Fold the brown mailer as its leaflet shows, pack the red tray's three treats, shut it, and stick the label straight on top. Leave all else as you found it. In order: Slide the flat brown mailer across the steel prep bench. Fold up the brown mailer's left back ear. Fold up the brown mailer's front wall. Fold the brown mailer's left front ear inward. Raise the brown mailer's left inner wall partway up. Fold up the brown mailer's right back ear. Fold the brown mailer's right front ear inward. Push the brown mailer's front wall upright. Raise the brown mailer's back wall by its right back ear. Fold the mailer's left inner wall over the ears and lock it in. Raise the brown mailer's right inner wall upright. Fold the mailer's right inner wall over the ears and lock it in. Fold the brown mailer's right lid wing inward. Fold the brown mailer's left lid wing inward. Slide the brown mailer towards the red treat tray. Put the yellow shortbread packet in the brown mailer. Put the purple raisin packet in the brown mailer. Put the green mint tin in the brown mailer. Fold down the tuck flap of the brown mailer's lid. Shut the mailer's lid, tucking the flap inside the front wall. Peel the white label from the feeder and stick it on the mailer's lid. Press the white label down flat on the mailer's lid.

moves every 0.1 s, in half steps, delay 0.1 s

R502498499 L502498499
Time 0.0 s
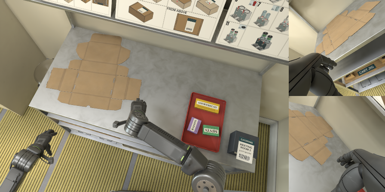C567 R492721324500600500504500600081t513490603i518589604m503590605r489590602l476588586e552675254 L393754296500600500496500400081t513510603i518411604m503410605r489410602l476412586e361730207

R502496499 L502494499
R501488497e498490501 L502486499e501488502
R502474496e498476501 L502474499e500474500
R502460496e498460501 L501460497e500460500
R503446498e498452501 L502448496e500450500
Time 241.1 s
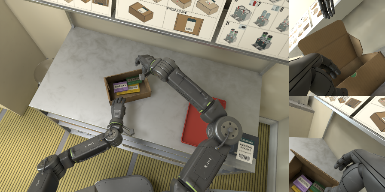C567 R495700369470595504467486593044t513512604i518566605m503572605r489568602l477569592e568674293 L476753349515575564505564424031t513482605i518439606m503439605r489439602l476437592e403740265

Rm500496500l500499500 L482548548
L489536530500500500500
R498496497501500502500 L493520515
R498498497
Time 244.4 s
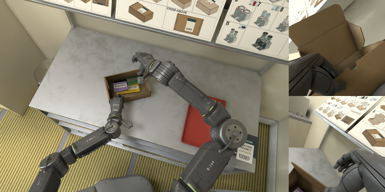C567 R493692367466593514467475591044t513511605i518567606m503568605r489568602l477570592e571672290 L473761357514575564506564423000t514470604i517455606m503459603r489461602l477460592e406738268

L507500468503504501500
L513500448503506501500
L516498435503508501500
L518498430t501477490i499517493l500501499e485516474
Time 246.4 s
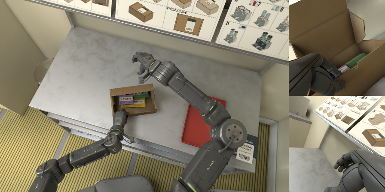C567 R493692367466593514467475591044t513511605i518567606m503568605r489568602l477570592e571672290 L480761335522585547502548412000t513469604i520457606m504459603r489461602l477461591e401742261

L498496501469500494500
L498496501469500494500t500483493
L498496501472500495500m500503498
L499496498481500496500
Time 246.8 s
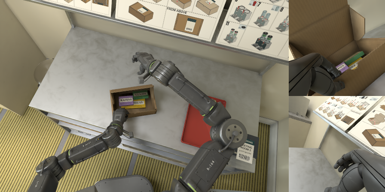C567 R493693367466593514467475591044t513511605i518567606m503568605r489568602l477570592e571673290 L480761335525591532503532405000t513469604i520457606m504459604r489461602l477461591e402740264

L499496498
hold
hold
Lm500502499r501501499
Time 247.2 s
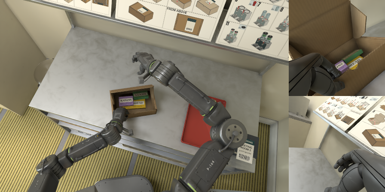C567 R493692367466593514467475591044t513511605i518567606m503568605r489568602l477570592e571672290 L480761335526593526504525403000t513469604i520458605m504459603r489461602l477461591e402739265

hold
R503510479506500501500t500502500i500498500m500499500r500498500l500498500 Lr501504498
R509528443514502503500t500510498i500494499m500497499
R517548408522502504500t500503500i500498500m500499500
R523558388528502505500t500499500i500501500m500499500
R518562398528500505500
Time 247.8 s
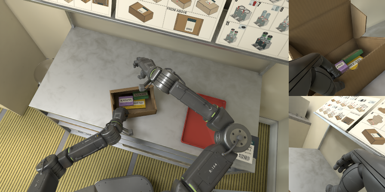C567 R494696361465592520469469590035t513517604i518563605m503566605r489566602l477568592e576675285 L480761335526593526504526403000t513469604i520458605m504459603r489462602l477461591e402739265

R509566428521500505500i500501500m500499500e540534446
R501570466512500504500e517524476
R494568499506500501500e500522500 Le496494505
R493556512
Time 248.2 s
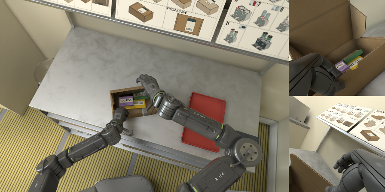C567 R497707348463587532470456585039t513514604i518565605m503566605r489566602l477568592e585681275 L480761335526593526504526403000t513469604i520458605m504459603r489462602l477461591e402739265

R495534511
hold
hold
R499498498t500505500i500495500m500495500r500495500l500495500
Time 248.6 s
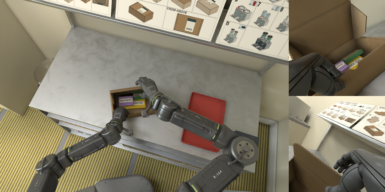C567 R496714350463587533470455584039t513514604i518565605m503565605r489566602l477568592e584684276 L480761335526593526504526403000t513469604i520458605m504459603r489462602l477461591e402739266

hold
Ri500495500m500495500r500495500l500495500
Rt500504500i500495500m500495500r500495500l500495500
Rt500504500i500495500m500495500r500495500l500495500
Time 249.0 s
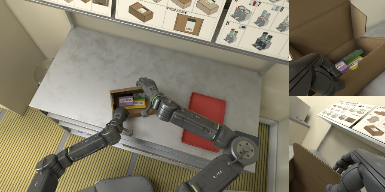C567 R496714350463587533470455584030t513518604i518561605m503561605r489561602l477563592e584684277 L480761335526593526504526403000t513469604i520458605m504459603r489462602l477461591e402739266

Rt500504500i500495500m500495500r500495500l500495500
Rt500504500i500495500m500495500r500495500l500495500 Lt501483493i496513494m500503498
Rt500504500i500495500m500495500r500495500l500495500
Rt500504500i500494500m500495500r500495500l500495500
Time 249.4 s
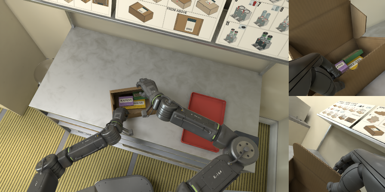C567 R496714350463587533470455584020t513522605i518554605m503554605r489555602l477557592e584684277 L480761335526593526504526403000t514469604i521458605m504459603r490462602l477461591e402739266

Rt500504500i500494500m500495500r500495500l500495500 Li493514493m500502499
Rt500505500i500494500m500495500r500495500l500495500
Rt500505500i500494500m500495500r500495500l500495500
Rt500505500i500494500m500495500r500495500l500495500 Li496513494
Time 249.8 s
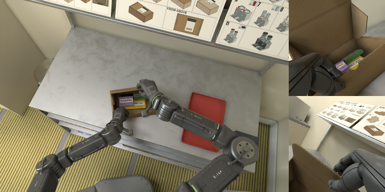C567 R496714350463587533470455584008t513527605i518548606m503548605r489549602l477550592e584684277 L480761335526593526504526403000t514470604i520459605m504460602r490463602l477461591e402739266

Rt500505500m500495500r500495500l500495500
Rt500503500m500499500r500496500
Rt501513495i499492497m500498498r500494500l500494500
R499504491506500501500t503524488i498487494m501495496
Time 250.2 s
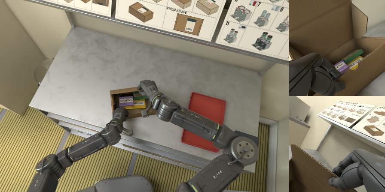C567 R496714350463587533470455584000t513530605i518543606m503543606r489543602l477544592e584684277 L480761335526593526504526403000t514470604i518459605m504460603r490463602l477461591e402739266

R501512480516500501500t504532482i498482491m501493496 Lt501482493i498512495
R506520469524500503500t504531483r501495497
R506526462529500504500i500481491r502494497
R505528465533500506500m500493497 Li500511495
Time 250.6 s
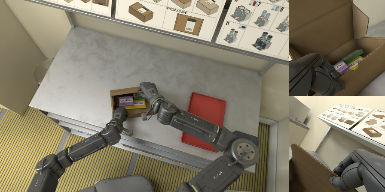C567 R497715348462584538471450581000t514533604i517543606m504542604r489540603l477540592e585686274 L480761335526593526504526403000t514470604i517459605m504460603r490463602l477461591e402739266

R502530474536500507500t503530484
R500528486539498507500 Li501510496
R498524501539500507500
R496520515539500507500
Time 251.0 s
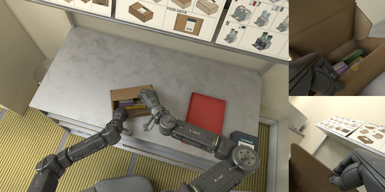C567 R497719344459574554473434570000t514533604i517543606m504541604r490539602l477540592e587692269 L480761335526593526504525403000t514470604i516459605m504460603r490463602l477461591e402739266

R493516529536500507500
R491512530528500505500 Lt499482493i498511495
R493510524517500503500
R494510516 Li497513494
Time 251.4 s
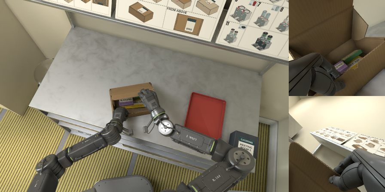C567 R497720347457560568475420555000t514533604i517543606m504541604r490539603l477540592e586698269 L480761335526593526504526403000t515469604i520458606m504459603r490463602l477461591e402738266

hold
hold
Lt499484493i501512495r501503498
R495512511500500500500 Lt499480491i502513494m500504498r501504498
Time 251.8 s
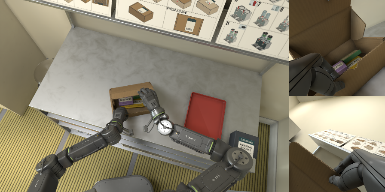C567 R497719348456557570476418552000t514533604i517543606m504542604r490539603l477540592e585699269 L480760335526593526504526403000t514469604i514458605m504459603r490462602l477461591e402738266

R495504521508498502500 Lt500475487i502517492m500506497
R493498532517496503500 Lt500474487
R490496543519496504500e482522520 Lm501506496r502505497
R488500550519496504500e476524526 Li500519491m502507496
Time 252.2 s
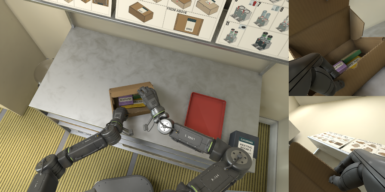C567 R496718350454552572476415547000t515534604i517544606m504542604r490539603l477540592e585700270 L480760335526593526503526403000t514467603i516457606m502459603r489462602l477461591e402738266

R486504551517498503500
R487508552517500503500 Li499520490r500504497
R486510551
R488512550508502502500
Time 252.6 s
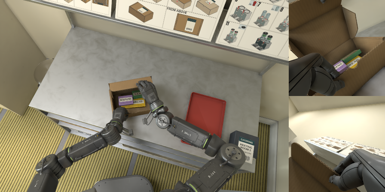C567 R495717358452544576477410537000t514534604i517544606m504543605r490540603l477540592e582703274 L480761335526593526504526403000t514467603i517457606m503459603r490462601l477461591e402739266

R487512548506500501500
R489512544506500501500 Lt498475487i498519490
R490510531
hold
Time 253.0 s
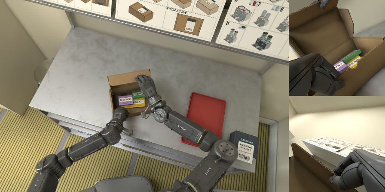C567 R493718366452540578477408533000t514533604i517544606m504543605r490540603l477540592e577707278 L480761335526593526504526403000t514468603i518457606m503459603r489462601l477461591e402739266

R497504507
hold
hold
hold
R496510515501500502500 Lt497476487r502504498
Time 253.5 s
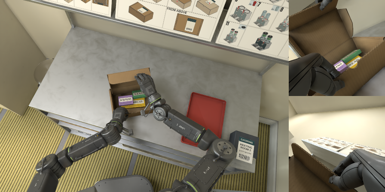C567 R493718367452540578477408533000t514533604i517543606m504542605r490540603l477540592e576708279 L480761335526593526504526403000t514467603i518457606m503459603r489462601l477461591e402739266

R493516532
R490522546504500502500
R491524550e463516530 Lt497476488m501508495r501503498
R491526550503500501500t504530483i498481491e461514532
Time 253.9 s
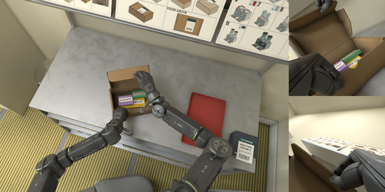C567 R492720372451538579478407531000t514533604i517543606m504543605r490541603l477540592e573710281 L480761335526593526504526403000t514467603i518457606m503459603r490462601l477461591e402739266

R489530548503500501500e460512530 Lm500507496
R490530546 Lm497505498r500502499
R490534546
R490536543500500500500 Lm500507496
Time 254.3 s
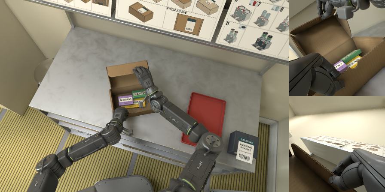C567 R490724380451535580479407528000t515533604i518543606m504543605r490541603l477540592e567712285 L480761335526593526504526403000t514468603i518457606m503459603r490461601l477461591e402739266

R491538540501500502500 Lt496476488m501508495
R492542537
R492546534500500500500
R493540524t502527484i497478490m500491495r501493496l501499499 Lt496475487i498518491m499506496
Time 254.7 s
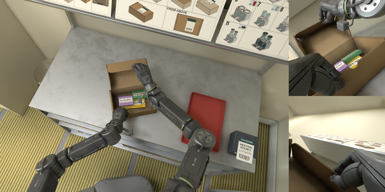C567 R489728387450533580480406526000t515535603i519546607m504544605r489542604l477540592e560713290 L480761335526593526504526403000t514468604i518458605m505460603r490462601l477461591e402739266

hold
hold
hold
hold
hold
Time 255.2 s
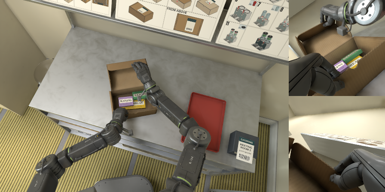C567 R488730390451533580479406526000t515537603i518547607m505544605r488541603l477541592e556714292 L480761335526593525504525403000t514468604i518458605m504460603r490462601l477461591e402739266

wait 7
R499512491
R503496479492502498500
R507476464486502497500
R511460449482500495500
R511452442482500495500 Lm500507495r500501500
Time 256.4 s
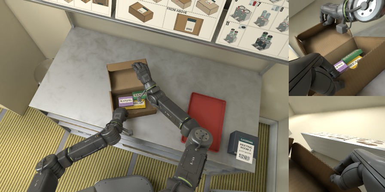C567 R489729389451536580479407529000t515536603i518546607m505544605r488542603l477540592e559714291 L480761335526593525504525403000t514468604i518458605m504460603r490462601l477461591e402739266

R512448439482498495500t503528484i498480491m499492496r502494497l500499500
R509450436482498495500e557462471
R510452433481498496500e558444475
R511458434479498497500t503530483r501495498
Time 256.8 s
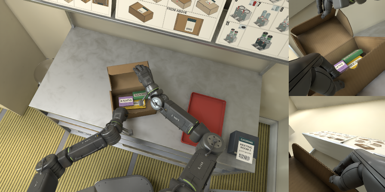C567 R491721379453545576476411538000t514534604i518544606m504543605r489541603l477539592e569710285 L480761335526593525504525403000t513468604i518458605m504459603r490461602l477461591e402739266

R508472451483498497500
Lr500502499
hold
R499498496497500499500
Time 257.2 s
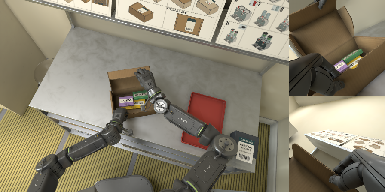C567 R492716371453552571475415546000t514534604i518544606m503543605r489541603l477539592e576702282 L480761335526593525504525403000t513468604i518458605m504459603r490461602l477461591e402739266

hold
hold
hold
hold
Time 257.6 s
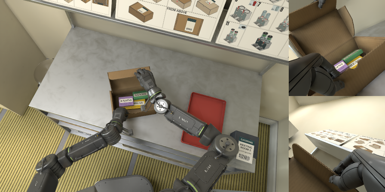C567 R493716371453553571475415547000t514534604i518544606m503543605r489541603l477539592e576702282 L480761335526593525504525403000t513468604i518458605m504459603r489462602l477461591e402739266

Rt501517493i499490497m500497499r501498499
Rt499500500i500501500m500499500r500499500
Rt500499500m500501500r500501500l500501500
Rt500499499i500501500m500502499r500502500l500502500
Rt500499499i500502500m500502499r500503500l500503500
Rt500498500i500502500m500503500r500504500l499503500
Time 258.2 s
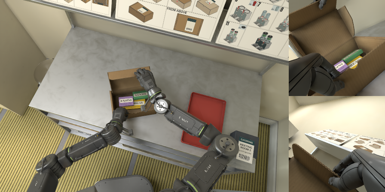C567 R493716371453553570475415547002t514531604i518546606m503545604r489542603l477540591e576702282 L480761335526593525504525403000t513468604i518458605m504459603r489462602l477461591e402739266

Rt500492500i500511499m500508500r501508500l498512501
R498498497t499487501i500516499m500511501r500515499l499518501
Rt499490501i500514498m500511501r501512500l500515500 Lt496476487r501503499
Ri500505499r500507499
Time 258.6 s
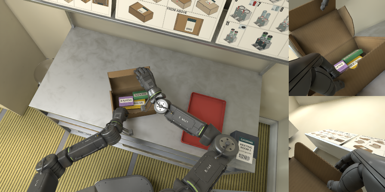C567 R493716371453553570475415547022t513522604i518559606m503555605r489554603l475555593e576702282 L480761335526593525504525403000t513468604i518458605m504459603r489462602l477461591e402739266

Ri500499500r500504500l501505499
hold
Rm500501500r500502500
Ri500498500
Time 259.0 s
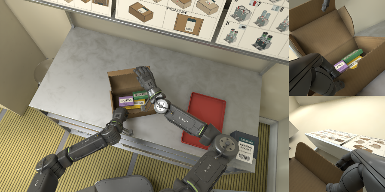C567 R493716371453553570475415547029t513519605i518561605m503559606r489560602l477562591e576702282 L480761335526593526504525403000t513468603i518458605m504460603r490462602l477461591e402739266

R500488486496500498500t500497500i500502500m500504500r500504500l500503500
R504472466487500492500
R508456448478498486500i500503500
R512446439473498482500i500501500l500501500
R511452449466498482500t500496500i500504500m500504500r500504500l500504500
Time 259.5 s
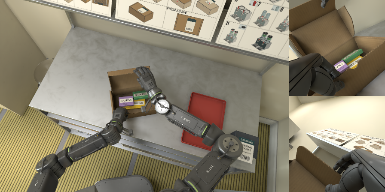C567 R493713367455558567472419552034t513516605i518563605m503563606r489564602l477565591e579696280 L480761335526593525504525403000t513468603i518458605m504460602r490462602l477461591e402739266

R507464468460500484500t500490500i500509500m500509500r500509500l500510500
R502476489457502486500t500487500i500512500m500512500r500512500l500512499
R501484502455504487500
R500488507453506488500e475418524
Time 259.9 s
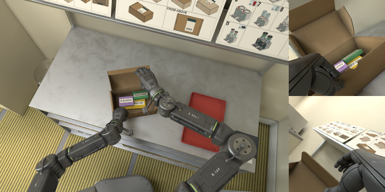C567 R495707360461575554465434566052t513507605i518572606m503571606r489572603l476575591e582682279 L480761335526593526504525403000t513468603i518458605m504460602r490462602l477461591e402739266

R501488512453506491500e469418526 Lt495476488
R500488514453506491500e462414526
R500488517454506490500e458422527
R501488519454506490500
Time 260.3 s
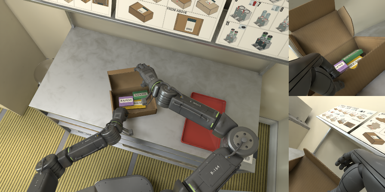C567 R495707362467588533464455582061t513502605i518576605m503576606r489577602l477578591e578669283 L480761335526593526504525403000t513468603i518458605m504460602r490462602l477461591e402738266

R501488519454506490500
R501490519454506490500
R498492518454506490500
R498490518454504490500
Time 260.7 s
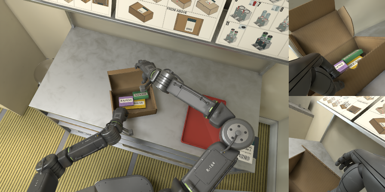C567 R496706365473596511466480592062t513502605i518576605m503576606r489577602l477578591e571659287 L480761335526593526504525403000t513468603i518458605m504460602r490462602l477461591e402739266

R498492518454504490500
R496492512461504493500
hold
hold
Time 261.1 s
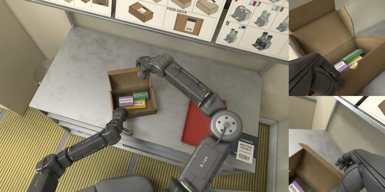C567 R497705368478597487468506594062t513502605i518576605m503576606r489577602l477578591e562657293 L480761335526593526504525403000t513468603i518458605m504460602r490462602l477461591e402739266

R499498498497500499500
hold
hold
hold
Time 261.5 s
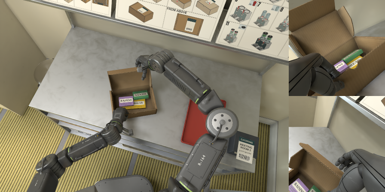C567 R497704368478596482468511594062t513502605i518576605m503576606r489577602l477578591e560657295 L480761335526593526504525403000t513468603i518458605m504460602r490462602l477461591e402739266

R495498521515500504500e495500503 Lt495479491i498515493m501506496
R492500544530500509500 Lt494484493i499512495m500505497
R488502564542500512500 Lt495486495i499510496m499504498r500502499
R487506569545500516500 Lt495488495i498507497m499503498r500501499l500499500
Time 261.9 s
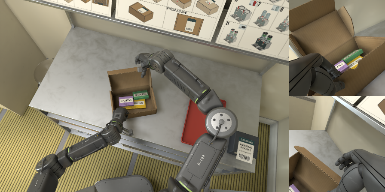C567 R496704373476597491468501595062t513502605i518576605m503576606r489577602l477578591e560658295 L480761335526593526504525403000t513469604i520458606m504460602r490462602l477461591e402739266

R488518564538500513500 Lt496489496i497506498r500501500
R491530550526502509500 Lt496490496
R494536526509502503500 Lt496491497i498507497m500502498
R497536502497502499500 Lt497492497m500502499
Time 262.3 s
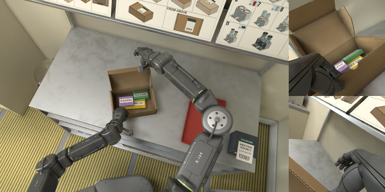C567 R494708384470595509469481593062t513502605i518576605m503576606r489577602l477578591e559662297 L480761335526593526504525403000t513470604i519457606m504459603r489462602l477460591e402739266

R501530480488500496500 L498498497508500502500l500499500
R505524465484500494500e504494495 L498498497518500502500
R505520458483500492500 L498500494525500505500t497492498
R506520455483500492500 L498500494528500505500
